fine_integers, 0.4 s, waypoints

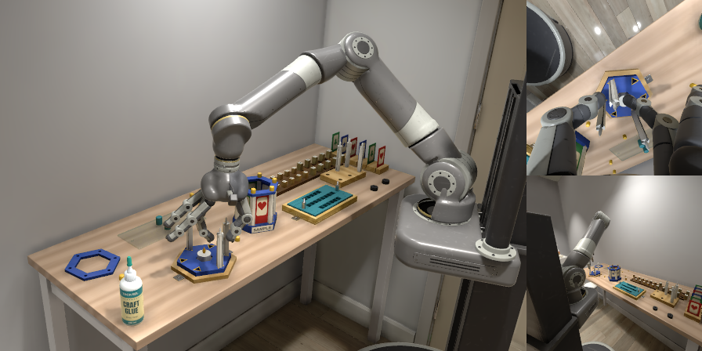R 579 267 118, 6 3 -100, 88 48 6, 28, tips 0 -27 176, 30 122 160, 0 24 178, -30 125 156. Base. Camera 173 1352 788, 25 -88 -40, -96 -29 4
57912,26709,11796,15833,26721,851,2786,0,-2666,17605,3034,12164,15973,0,2449,17805,-3034,12491,15646,0,0,0

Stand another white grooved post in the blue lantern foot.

57722,25086,16053,15860,26703,870,2808,0,-2656,17613,3034,12572,15568,0,2503,17801,-3034,12513,15700,21,-1,1
